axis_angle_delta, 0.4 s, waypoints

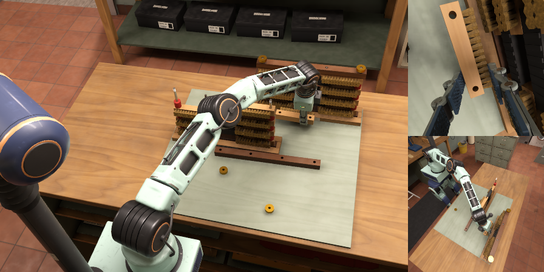R 736 -296 896, 29 -1 -96, 96 -5 29, 42. Base. Camera -403 -382 2131, 60 26 -76, 27 -96 -11

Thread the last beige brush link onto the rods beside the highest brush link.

position: -0.1 0.2 11.5; rotation: 0.28 0.94 -0.21 0.2; gripper: 3.3
base: 0.0 0.0 0.0
